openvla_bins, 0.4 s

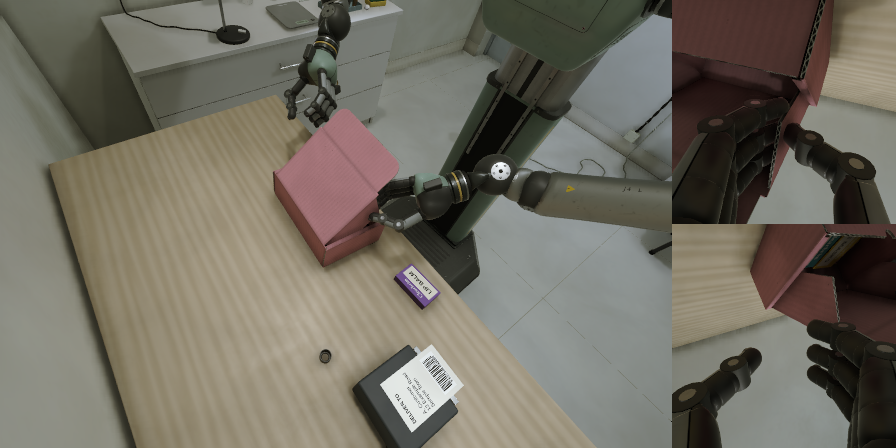R -74 -249 728, -30 95 -11, 87 23 -44, 39, tips 0 -29 145, 23 28 146, 0 28 147, -23 28 147. L 77 -23 642, -94 29 18, 22 91 -36, 0, tips 0 8 143, 23 -5 146, 0 -7 146, -23 -8 147. Base. Camera 625, 10 -56 -82

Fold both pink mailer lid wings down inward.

98 159 101 138 147 76 152 128 117 128 128 140 128 128 140 128 128 140 128 128 128 128 128 128 128 0 128 128 128 128 128 128 128 128 128 128 128 128 128 128 128
